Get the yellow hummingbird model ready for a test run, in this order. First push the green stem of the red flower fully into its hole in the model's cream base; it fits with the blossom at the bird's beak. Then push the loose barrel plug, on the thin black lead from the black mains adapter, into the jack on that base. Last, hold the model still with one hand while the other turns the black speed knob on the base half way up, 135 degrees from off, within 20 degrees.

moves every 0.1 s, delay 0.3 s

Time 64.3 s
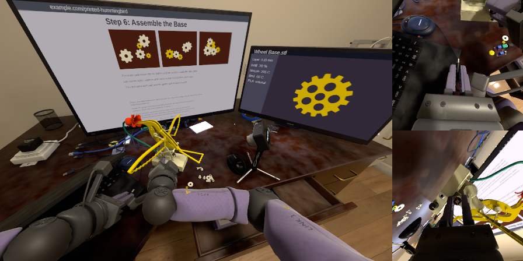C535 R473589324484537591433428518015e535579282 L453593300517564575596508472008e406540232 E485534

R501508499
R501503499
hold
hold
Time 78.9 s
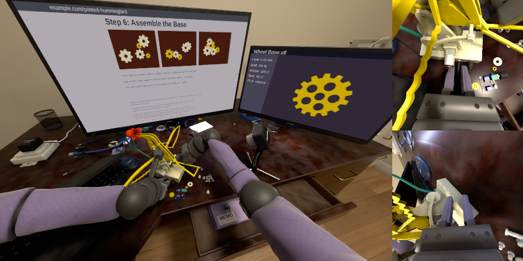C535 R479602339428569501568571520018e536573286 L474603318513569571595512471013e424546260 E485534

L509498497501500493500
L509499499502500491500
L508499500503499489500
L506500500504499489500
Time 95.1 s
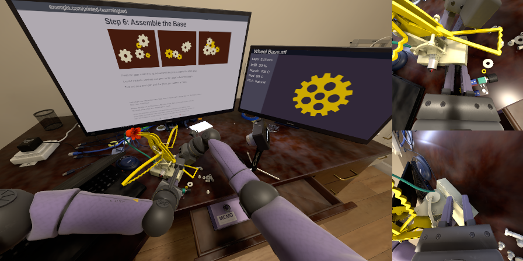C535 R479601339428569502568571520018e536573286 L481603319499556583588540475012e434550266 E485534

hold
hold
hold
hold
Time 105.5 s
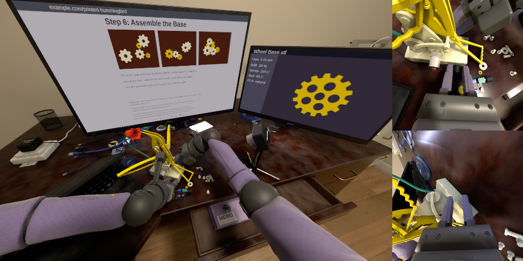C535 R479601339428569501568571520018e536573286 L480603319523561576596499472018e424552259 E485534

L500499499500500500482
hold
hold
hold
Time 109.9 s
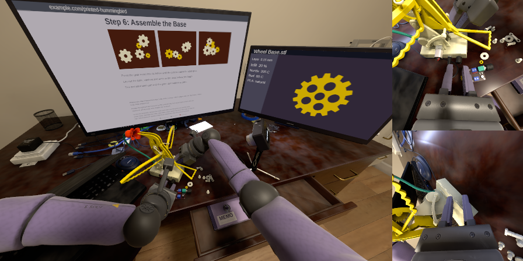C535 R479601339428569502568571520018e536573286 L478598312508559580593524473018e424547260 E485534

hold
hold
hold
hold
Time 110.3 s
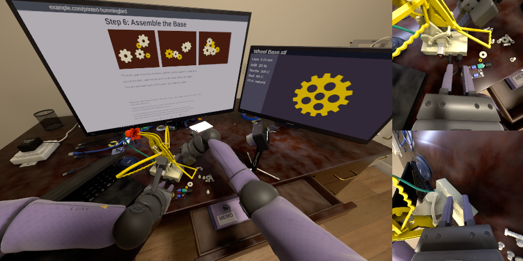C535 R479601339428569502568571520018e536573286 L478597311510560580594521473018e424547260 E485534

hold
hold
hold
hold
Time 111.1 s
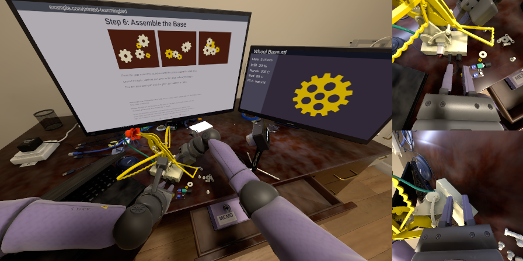C535 R479601339428569502568571520018e536573286 L478597311510560580594521473018e424547260 E485534

hold
hold
hold
hold
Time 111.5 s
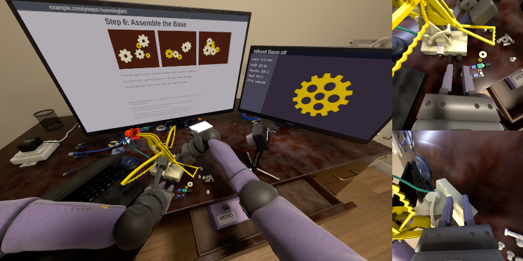C535 R479601339428569502568571520018e536573286 L478597311510560580594521473018e424547260 E485534

hold
hold
hold
hold
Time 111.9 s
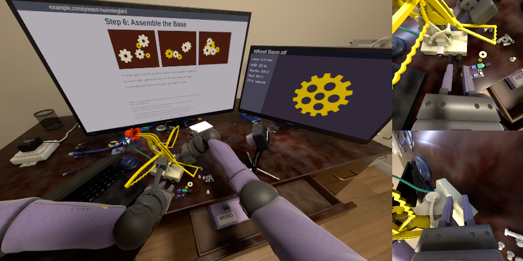C535 R479601339428569502568571520018e536573286 L478597311510560580594521473018e424547260 E485534

hold
hold
hold
hold
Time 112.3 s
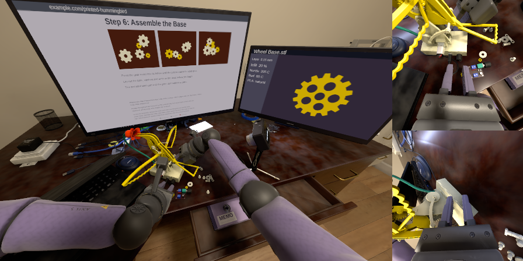C535 R479601339428569502568571520018e536573286 L478597311510560580594521473018e424547260 E485534

R501500498 L502493491504500500500
R502496500 L504486483507501499500
R506492503 L505484480509501498500
R510489504501500499500 L504485481509501499500
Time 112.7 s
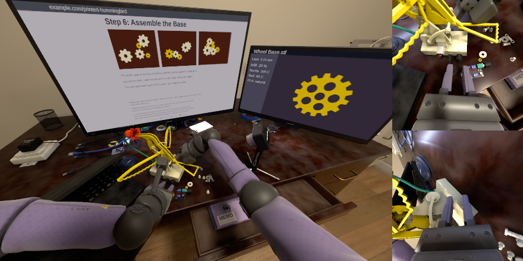C535 R479601339428569501568571520018e536573286 L478597311510559580594521473018e424547259 E485534

R511488504503500495500 L503491488
R511487503506500491500
R509487502508499488500
R508487501509498487500
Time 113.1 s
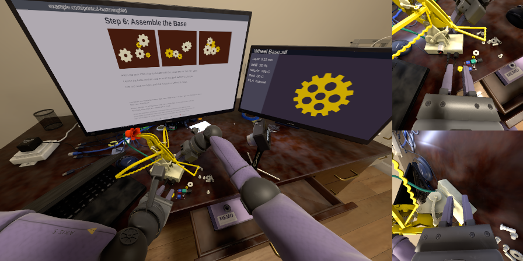C535 R482598340429571502570569521017e537570288 L480591302512549586594523474018e422549257 E485534

R508485499510497487500 L500499498
R507483497510495488500
R507482495509492490500
R508481493509490490500
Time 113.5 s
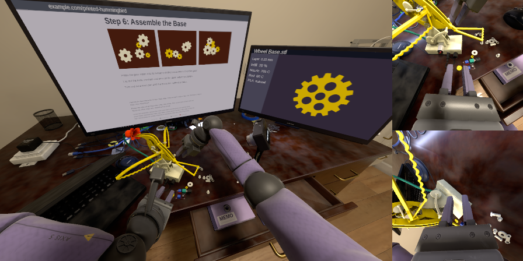C535 R485593342443582511580552530017e539568289 L480591302512549586594523474018e422549257 E485534

R508480493510490491500
R508481493509491492500
R505488495505494495500
hold
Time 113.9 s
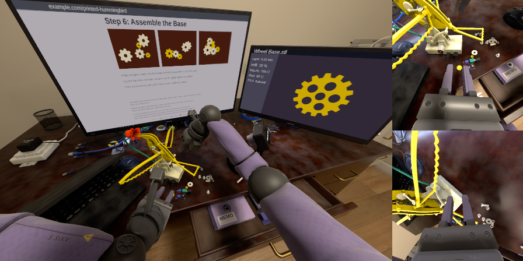C535 R489585340455588517582533547017e542565290 L480590302512549586594523474018e422549257 E485534

hold
R500500498500500500500
hold
hold
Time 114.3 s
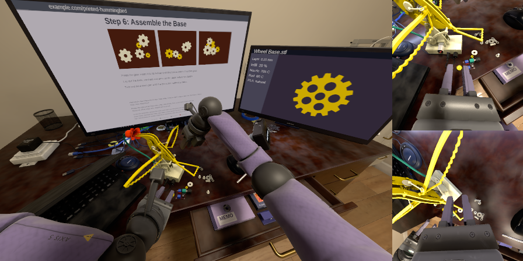C535 R490581339459589520580525554017e542564291 L480590302512549586594523474018e422549257 E485534

hold
hold
hold
hold
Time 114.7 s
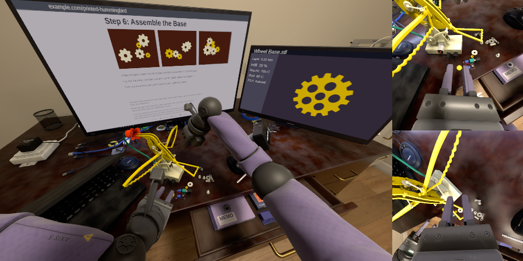C535 R490581339459589520580524554017e542564291 L480590302512549586594523474018e422549257 E485534

hold
hold
hold
hold
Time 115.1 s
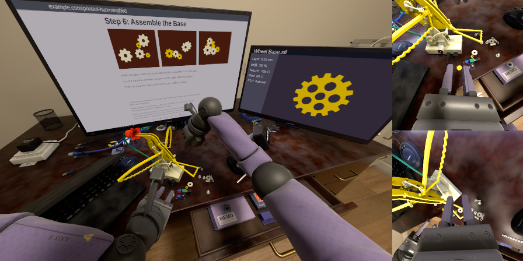C535 R490581339459589520580524554017e542564291 L480590302512549586594523474018e422549257 E485534

hold
hold
hold
hold
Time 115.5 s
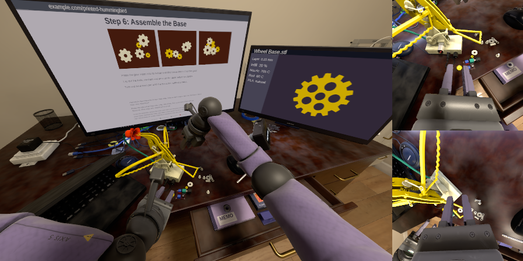C535 R490581339459589520580524554017e542564291 L480590302512549586594523474018e422549257 E485534

hold
hold
hold
hold
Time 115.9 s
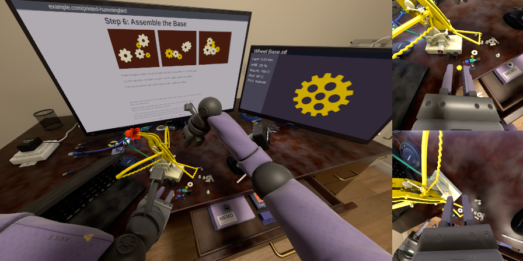C535 R490581339459589520580524554017e542564291 L480590302512549586594523474018e422549257 E485534

hold
hold
hold
hold
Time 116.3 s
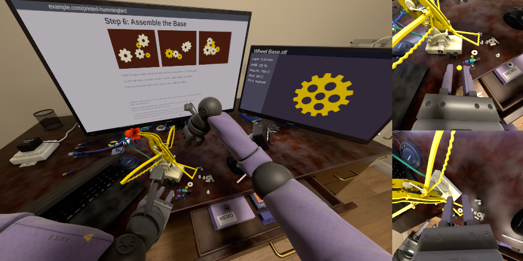C535 R490581339459589520580524554017e542564291 L480590302512549586594523474018e422549257 E485534

hold
hold
hold
hold
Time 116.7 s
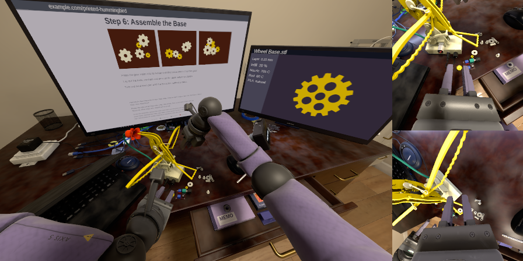C535 R490581339459589520580524554017e542564291 L480590302512549586594523474018e422549257 E485534

hold
hold
hold
hold
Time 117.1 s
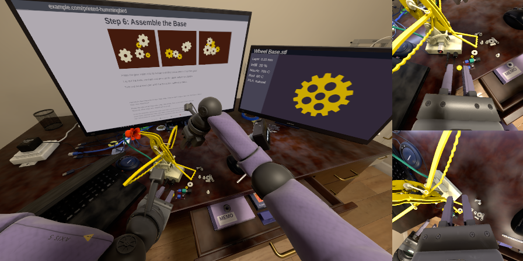C535 R490581339459589520580524554017e542564291 L480590302512549586594523474018e422549257 E485534

hold
hold
hold
hold
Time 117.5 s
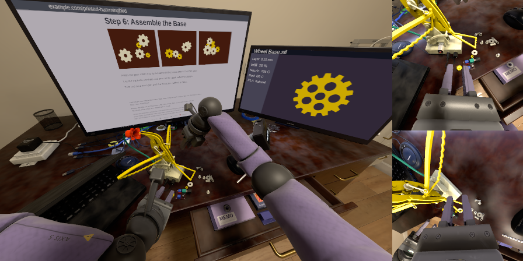C535 R490581339459589520580524554017e542564291 L480590302512549586594523474018e422549257 E485534

hold
hold
hold
hold
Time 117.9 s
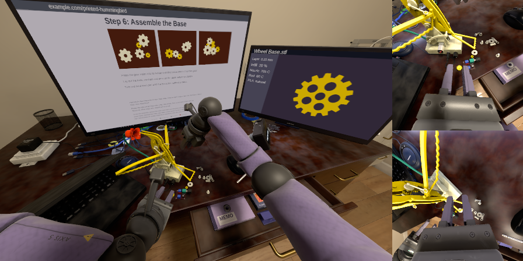C535 R490581339459589520580524554017e542564291 L480590302512549586594523474018e422549257 E485534

hold
hold
hold
hold
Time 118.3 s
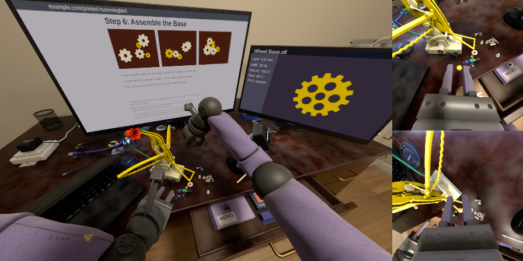C535 R490581339459589520580524554017e542564291 L480590302512549586594523474018e422549257 E485534

hold
hold
hold
hold
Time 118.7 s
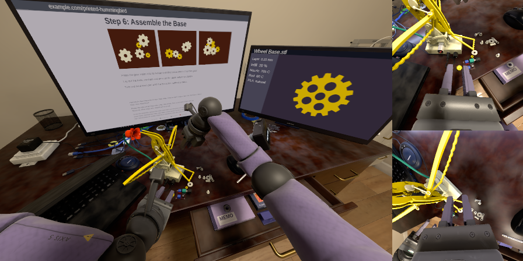C535 R490581339459589520580525554017e542564291 L480590302512549586594523474018e422549257 E485534

hold
hold
hold
hold
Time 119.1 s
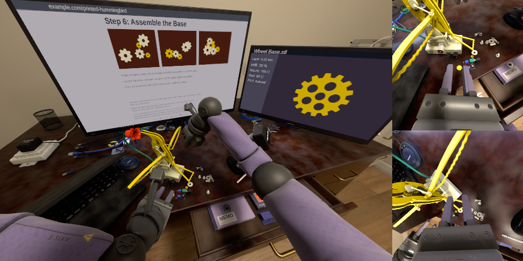C535 R490581339459589520580525554017e542564291 L480590302512549586594523474018e422549257 E485534

hold
hold
hold
hold
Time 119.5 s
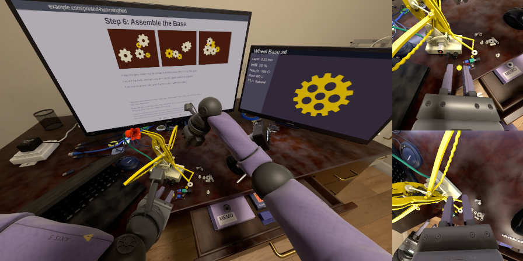C535 R490581339459589520580524554017e542564291 L480590302512549586594523474018e422549257 E485534

hold
hold
hold
hold
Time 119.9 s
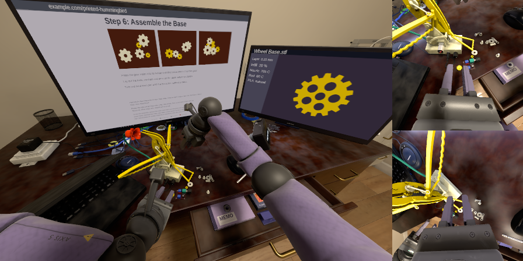C535 R490581339459589520580524554017e542564291 L480590302512549586594523474018e422549257 E485534

hold
hold
hold
hold
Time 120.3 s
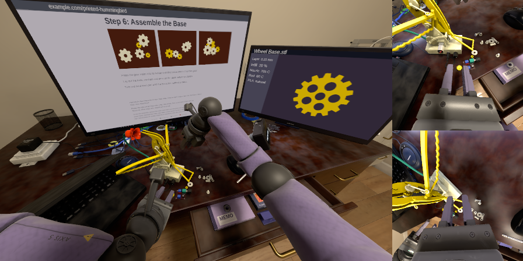C535 R490581339459589520580524554017e542564291 L480590302512549586594523474018e422549257 E485534

hold
hold
hold
hold
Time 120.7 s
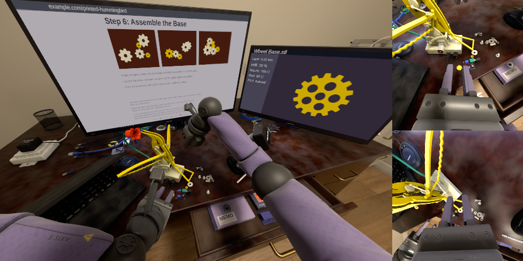C535 R490581339459589520580524554017e542564291 L480590302512549586594523474018e422549257 E485534

hold
hold
hold
hold
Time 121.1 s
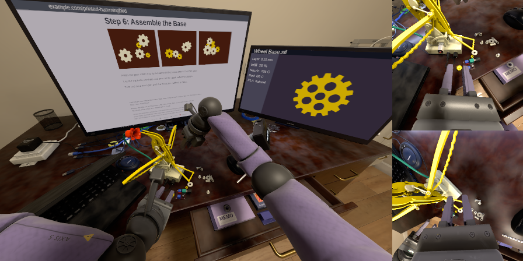C535 R490581339459589520580524554017e542564291 L480590302512549586594523474018e422549257 E485534

hold
hold
hold
hold
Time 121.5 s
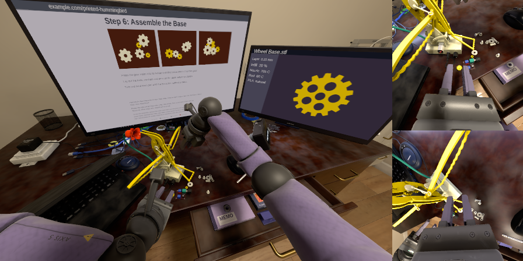C535 R490581339459589520580524554017e542564291 L480590302512549586594523474018e422549257 E485534

hold
hold
hold
hold
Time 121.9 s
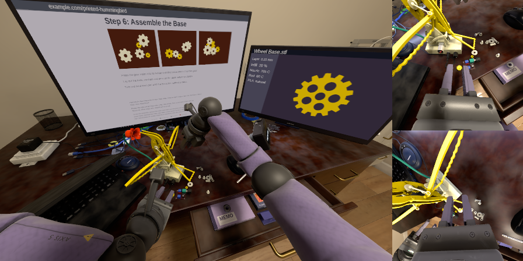C535 R490581339459589520580524554017e542564291 L480590302512549586594523474018e422549257 E485534

hold
hold
hold
hold
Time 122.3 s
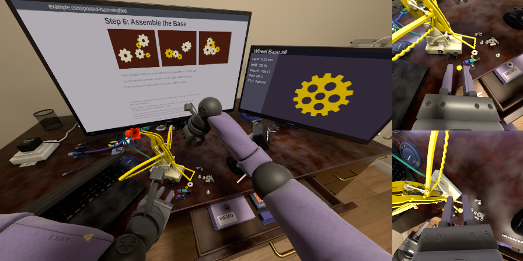C535 R490581339459589520580524554017e542564291 L480590302512549586594523474018e422549257 E485534

hold
hold
hold
hold
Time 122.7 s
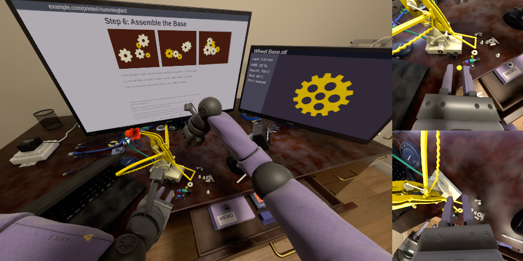C535 R490581339459589520580524554017e542564291 L480590302512549586594523474018e422549257 E485534

hold
hold
hold
hold
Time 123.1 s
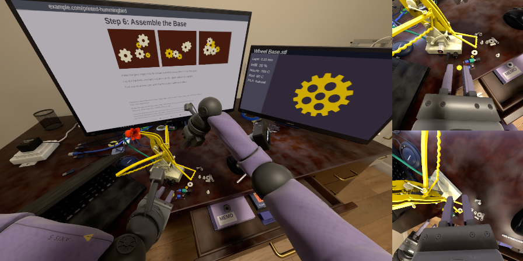C535 R490581339459589520580525554017e542564291 L480590302512549586594523474018e422549257 E485534

hold
hold
hold
hold
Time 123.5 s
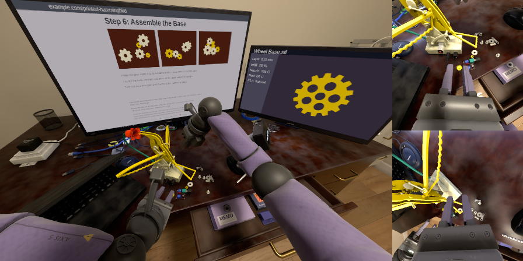C535 R490581339459589520580524554017e542564291 L480590302512549586594523474018e422549257 E485534

done
